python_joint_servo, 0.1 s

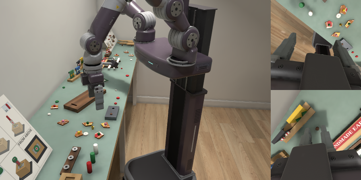R joints 69 63 29 47 0 21 0, 268 -729 76, 12 -32 -94, -93 -36 0, 26. L joints 6 36 5 102 0 37 -6, 474 228 239, 0 0 -100, 0 -100 0, 94. Torso joints 832. Base. Camera 655 983 678, -37 -81 -46, -91 42 1
right.servo_j([1.205, 1.095, 0.509, 0.819, 0.003, 0.373, -0.006])
right.gripper.move(0.026)
left.servo_j([0.097, 0.637, 0.081, 1.783, -0.001, 0.641, -0.097])
left.gripper.move(0.094)
torso.move(0.832)
base.move(0.000, 0.000, 0.000)

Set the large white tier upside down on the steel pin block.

right.servo_j([1.205, 1.194, 0.491, 0.761, -0.007, 0.350, 0.012])
